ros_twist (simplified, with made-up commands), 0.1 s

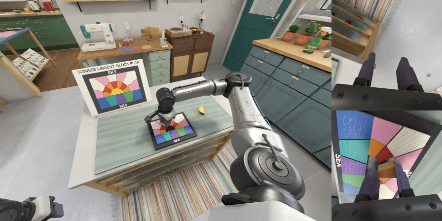R 388 -391 821, 0 0 -100, 97 -23 0, 32. L 520 132 821, 0 1 -100, 35 94 1, 42. Base. Head -60 47. Camera 199 -69 1321, 34 -59 -74, -87 -50 0

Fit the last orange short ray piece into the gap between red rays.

right_twist: {linear: {x: 0.000, y: 0.000, z: 0.000}, angular: {x: 0.00, y: 0.00, z: 0.00}}
right_gripper: {position: 0.026}
left_twist: {linear: {x: 0.000, y: 0.000, z: 0.000}, angular: {x: 0.00, y: 0.00, z: 0.00}}
left_gripper: {position: 0.042}
cmd_vel: {linear: {x: 0.000, y: 0.000}, angular: {z: 0.00}}
head: {pan: 0.00, tilt: 0.00}
